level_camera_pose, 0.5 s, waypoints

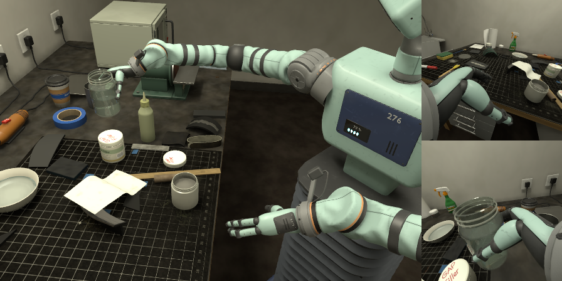R -311 516 938, -34 59 -73, -91 0 41, 78, tips 13 -7 104, 17 86 105, 2 80 106. L 101 551 482, -41 63 66, 85 0 53, 81, tips 13 10 103, 18 -89 104, 4 -89 105. Camera 687, 2 59 81, 100 -3 0
R422629485466559427409500541078t500500500i500500500m500500500 L525638371459563566585500553081t500500500i500500500m500500500

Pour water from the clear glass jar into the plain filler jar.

R435624461496565424400502507063t502527503i500488502m500490500 L525638371459562567585500553080t500501500
